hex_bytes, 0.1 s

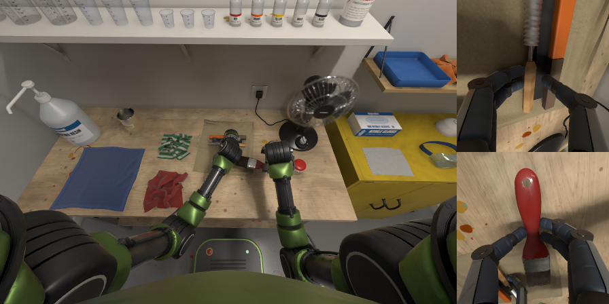R 179 711 368, 0 100 0, -25 0 -97, 17, tips 0 -17 145, 12 17 147, -12 17 146. L 12 747 520, 1 90 44, 7 -44 90, 26, tips 0 22 146, 12 -21 147, -12 -21 147. Base. Head 0 58. Camera 1677, 0 85 53, 100 0 0

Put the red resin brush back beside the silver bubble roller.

800800800800800800FB28008008008008008008008008008098107DC800800800C8780080E7FF8007F28018007F3800800800800800800
